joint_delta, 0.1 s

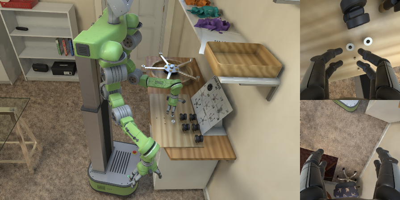R joints 52 -21 78 53 124 142 41, 326 -512 974, 0 0 -100, 86 52 0, 126, tips 18 -74 147, 18 74 147, -18 74 147, -18 -74 147. L joints -11 -27 55 73 135 126 -131, 417 132 861, 0 1 -100, -14 -99 -1, 37, tips 19 27 147, 18 -26 146, -18 -26 146, -18 26 147. Torso joints 787. Base. Camera 368 -1068 1978, -8 75 -65, 98 16 7

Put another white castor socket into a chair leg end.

L503505480500518475510501t500500500m500500500r500500500 B500500500
